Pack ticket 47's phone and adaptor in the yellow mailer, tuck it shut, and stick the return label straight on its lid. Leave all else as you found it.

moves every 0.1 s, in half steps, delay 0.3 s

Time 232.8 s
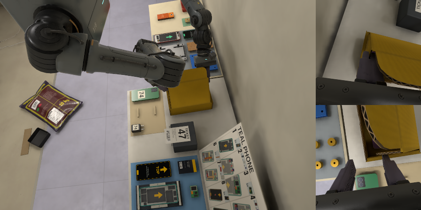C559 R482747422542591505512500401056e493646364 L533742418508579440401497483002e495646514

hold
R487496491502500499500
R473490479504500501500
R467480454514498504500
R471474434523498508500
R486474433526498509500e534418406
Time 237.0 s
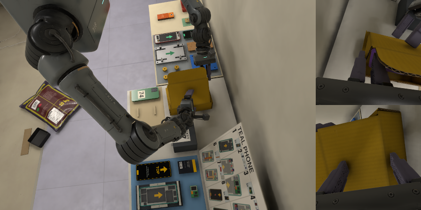C559 R514749399524551582507584446086e471650306 L533739421508579439401497483023e494645516

L453438544513446536500
L449446524509444537500
L448456508503442539500
L450466492500442540500
L454474481495444539500
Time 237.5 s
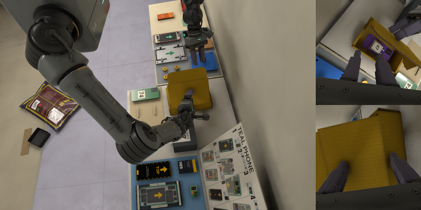C559 R514749399524551582507584446086e471650306 L523722435509587451419478446032e488636531

L460482471489444539500
L467492468484442536500
L477500465480444531500e481518508
L487506471479452527500
L494506479483464520500
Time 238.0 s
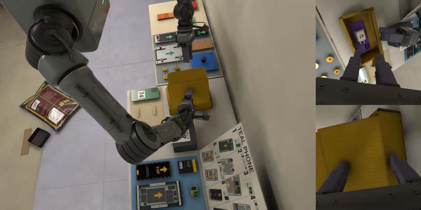C559 R514749399524551582507584446086e471650306 L511715431504587450471454416032e485636534

L496506489488478510500
L499502496495490504500
hold
hold
hold
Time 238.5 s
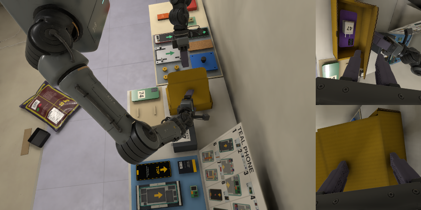C559 R514749399524551582507584446086e471650306 L508716425507580440509440421032e480641535

L500510487502500499500
L501518477504498501500
L503522474
L503520482
L501514491
hold
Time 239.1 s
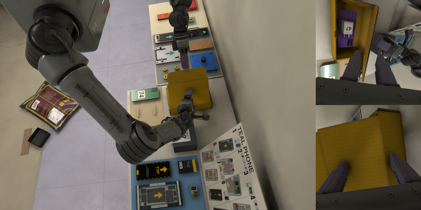C559 R514749399524551582507584446086e471650306 L508718422507581441511441420032e482643533

hold
L498500501500500500468
hold
hold
hold
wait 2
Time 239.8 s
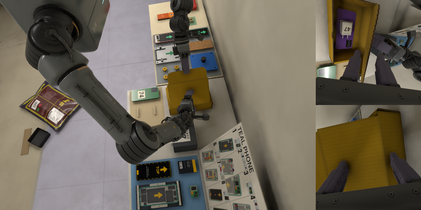C559 R514749399524551582507584446086e471650306 L508721419507581442511441420032e483645530

hold
hold
L499504502483500499500
L499508509465500496509
L498514513459500496500
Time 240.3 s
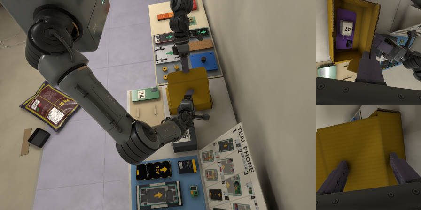C559 R514749399524551582507584446086e471650306 L508721420508581442510441420002e483645530

L497516511459500496500
L499516509459500496500
L497520511459500496500
L497524511461498495509
L499526509463498495500
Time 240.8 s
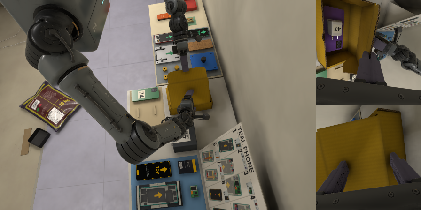C559 R514749399524551582507584446086e471650306 L508723422510559420507419442003e472647538

L499526502463500495500
R501498502502500501500 L499526498465500496509
L498528494477500499500
L496532493489500499500
L498534492
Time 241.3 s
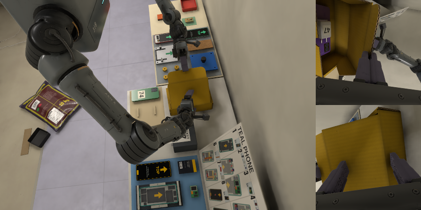C559 R514749399525552582507583445087e471650306 L508728426512525404503403475005e464654537

L498532492
L500528492500500500509
L498528486
L500528479
L499526477505498503509
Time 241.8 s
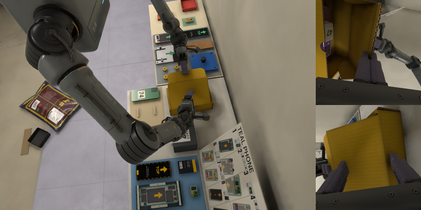C559 R515749399524552582507583445087e471650306 L508735426512516402502401484005e463661531

L499524477
R496498516 L499522475504500501517
L499518477
L498514480507498502500
hold
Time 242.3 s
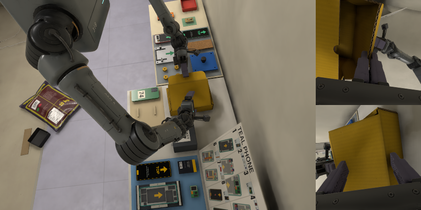C559 R515750397525554580507582443087e471649305 L508739424512515402502401485008e463664527

hold
hold
R498498515500500500500 L498512494507500502500
R496498516494500500500 L498516494513500502500
R496498516493498498500 L500518492518500503500
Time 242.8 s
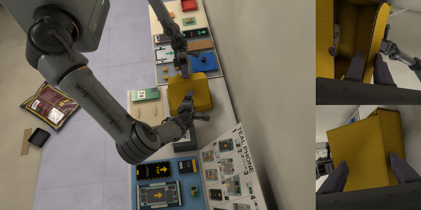C559 R515750398525553581507582444087e471650306 L508740422513516402502401484025e463665526

R496498514498498499500 L499520490522500504500
R498496513500500500500 L500522487528500504500
R496496516500500500500 L500522487535500504496
R496496520498498501500 L499524490537500505509
R495496525496498499500 L498526492537500505500
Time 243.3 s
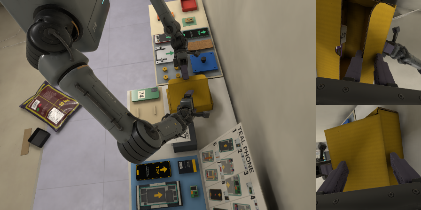C559 R514750398525560576508577437087e473648306 L508742423512528405504404473027e464663527

R496496528494498500500 L498526494535500504500
R495496531494498500500 L498526492535500504500e530488489
R495494531494500500500 L499526490535500506509e533490484
R495494533494500500500 L498526488535500506500
R494494535494498500500 L498524486533500505500
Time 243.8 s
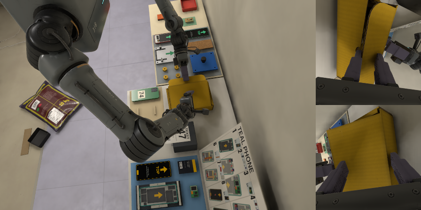C559 R515751397526569568509568427088e475645306 L508746425511553416507415448029e468658530

R494494535493498498500 L499522484530500503500
R495494537494498500500 L499522484524500503500
R494494535496498501500 L500520479518500503500
R494498535504498501500 L500518479513500502500
R493502533511498501507 L500514479509502501500
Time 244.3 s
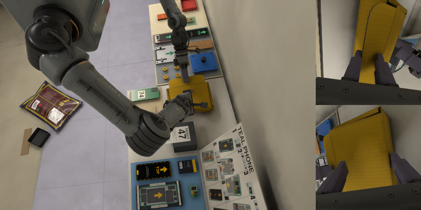C559 R515752398529580554510553416089e479643309 L508751428509575434509434426030e474655529

R495508531 L500508479502500501509
R495512531 L500502481
R495514531 L498492488
R493512531 L497486497
L498488499
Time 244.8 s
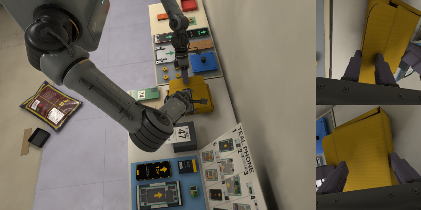C559 R515753399529583548510547413088e481642312 L508755429508581443510442419030e476655526

hold
hold
hold
hold
hold
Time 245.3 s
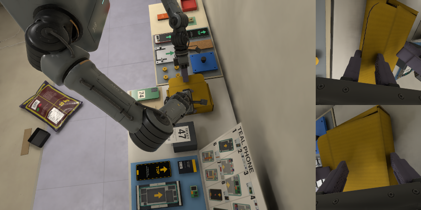C559 R515755400529582550511549414088e481644313 L508753431508581442511441420031e476654528

hold
R494506521 L497496497500500500490
R494510521 L497488505
R494516521 L495482516
R495520516 L496476526
R495522512506500500510 L495474533
R497524503 L495474533502500499503
R496526499 L497478526
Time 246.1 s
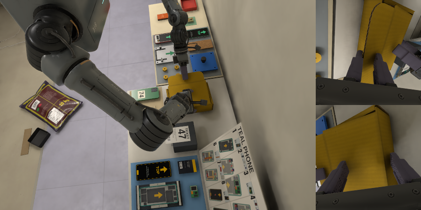C559 R514757401528581552511551415087e481646314 L507749433508580441510441420022e475652531

R496526499 L498484520
R498518501498500501492
R500512500 L499498502
hold
hold
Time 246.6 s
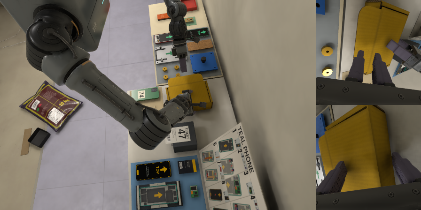C559 R514761403528579554511554416094e479649316 L506744440508581442510441420023e473647537

hold
hold
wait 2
L497496518496500501512
R500508494 L495490533489500499500
R500502494e507494502 L495488525468500497500
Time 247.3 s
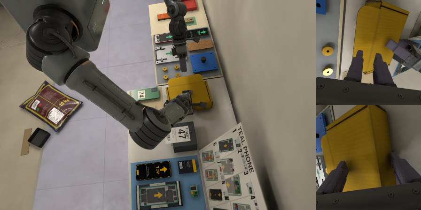C559 R514761403528579555511555417089e479650316 L506744440508581442510441420024e472647538

R500494494 L500486506446500494500
R501484496 L501486498437500492500
R501476498 L501484498436500490500
R501472498 L501486498448500493500
R501468498504500501500 L500492500465502496500
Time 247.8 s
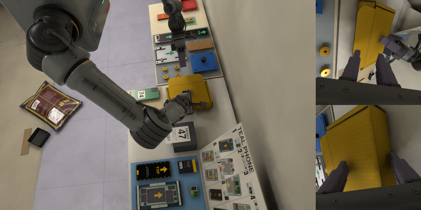C559 R514760403528579554511554416086e480649316 L506741444510561421508420440036e466645543

R503468495518500503500 L502494499480500498500
R501472491530500503500 L499498498
R500480492537500503500
R500490492537500505500
R503494489537500505500
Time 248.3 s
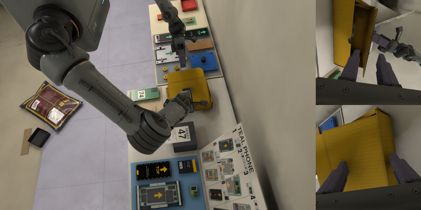C559 R514752402527575561510560421086e479645311 L506738444512529405504404471036e461652540

R502494487535500504500
R500498492521500502500
hold
hold
hold
